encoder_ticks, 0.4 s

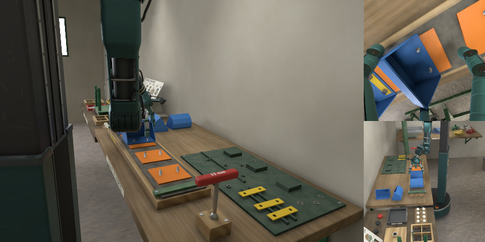R joints -90 13 109 -26 -90 -145, 131 398 954, 1 -1 -100, -68 -73 0, 140, tips 0 -81 153, 62 36 156, -71 41 153. Torso joints 768. Base. Camera 107 -558 1242, 20 95 -26, 98 -19 4
1026,2191,3290,1747,1019,396,140,0,-81,153,62,36,156,-71,41,153,768,0,0,2048

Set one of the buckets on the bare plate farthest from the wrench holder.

1023,2193,3285,1746,1016,398,148,0,-85,153,73,42,152,-73,42,152,767,0,0,2048
